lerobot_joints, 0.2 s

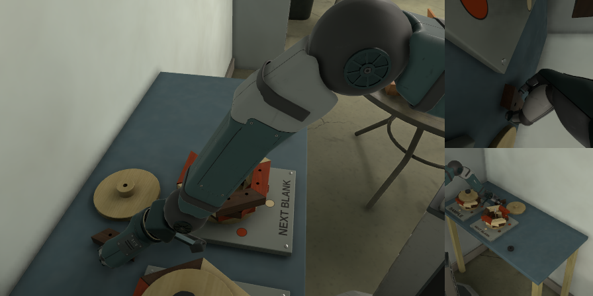R joints 52 67 84 -23 -68, 464 -566 18, -15 -72 -68, 99 -7 -14, 24, tips 15 20 124, 15 73 125, 6 44 72. Torso joints 759. Base. Camera 590 -130 631, -53 -53 -66, -70 72 -1
{"j1.pos": 52.3, "j2.pos": 67.2, "j3.pos": 84.3, "j4.pos": -22.8, "j5.pos": -67.8, "grip.pos": 24, "thumb_x.pos": 15.0, "thumb_y.pos": 19.7, "thumb_z.pos": 124.4, "index_x.pos": 15.5, "index_y.pos": 72.8, "index_z.pos": 125.1, "middle_x.pos": 6.3, "middle_y.pos": 43.6, "middle_z.pos": 72.1, "t1.pos": 759.0, "forward.pos": 0.0, "left.pos": 0.0, "turn_left.pos": 0.0}

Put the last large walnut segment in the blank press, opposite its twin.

{"j1.pos": 52.7, "j2.pos": 67.4, "j3.pos": 78.3, "j4.pos": -10.5, "j5.pos": -59.4, "grip.pos": 21, "thumb_x.pos": 14.9, "thumb_y.pos": 22.1, "thumb_z.pos": 124.4, "index_x.pos": 15.5, "index_y.pos": 71.0, "index_z.pos": 125.1, "middle_x.pos": 6.3, "middle_y.pos": 43.6, "middle_z.pos": 70.9, "t1.pos": 759.0, "forward.pos": 0.0, "left.pos": 0.0, "turn_left.pos": 0.0}
